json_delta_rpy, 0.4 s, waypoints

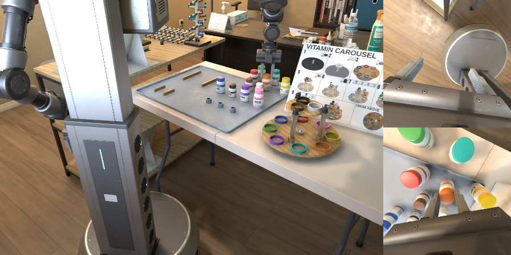R 524 -536 803, 0 0 -100, -3 -100 0, 34. L 95 248 584, 8 -3 -100, -13 -99 2, 110. Base. Camera -934 -457 1373, 84 17 -51, 18 -98 -3

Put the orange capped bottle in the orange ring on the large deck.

{"right": {"position": {"x": -12.2, "y": -3.3, "z": 28.9}, "rotation": {"roll": 0.0, "pitch": 0.0, "yaw": -0.5}, "grip": 0.25}, "left": {"position": {"x": -0.2, "y": 0.0, "z": 0.0}}}
